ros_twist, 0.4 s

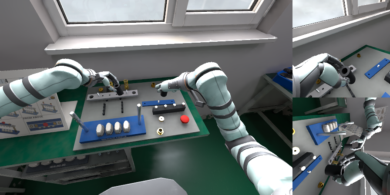R 492 -160 190, 61 -9 -79, 15 99 0, 22, tips 12 21 104, 20 57 105, 5 56 105. L 546 56 181, -8 -50 -86, -99 16 0, 20, tips 12 -21 104, 20 -55 106, 5 -51 104. Base. Head -9 41. Camera 151 -14 550, 64 -12 -76, -16 -99 2

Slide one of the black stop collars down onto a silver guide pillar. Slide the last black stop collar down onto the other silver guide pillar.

right_twist: {linear: {x: -0.122, y: 0.211, z: 0.110}, angular: {x: 0.00, y: 0.00, z: 0.80}}
right_gripper: {position: 0.008}
right_thumb: {thumb_x: 0.000, thumb_y: 0.000, thumb_z: 0.000}
right_index: {index_x: 0.000, index_y: 0.000, index_z: 0.000}
right_middle: {middle_x: 0.000, middle_y: 0.000, middle_z: 0.000}
left_twist: {linear: {x: -0.157, y: 0.208, z: 0.105}, angular: {x: -0.02, y: 0.00, z: -0.53}}
left_gripper: {position: 0.004}
left_thumb: {thumb_x: 0.003, thumb_y: -0.002, thumb_z: 0.001}
left_index: {index_x: 0.000, index_y: 0.000, index_z: 0.000}
left_middle: {middle_x: 0.001, middle_y: -0.003, middle_z: 0.001}
cmd_vel: {linear: {x: 0.000, y: 0.000}, angular: {z: 0.000}}
head: {pan: 0.00, tilt: 0.00}
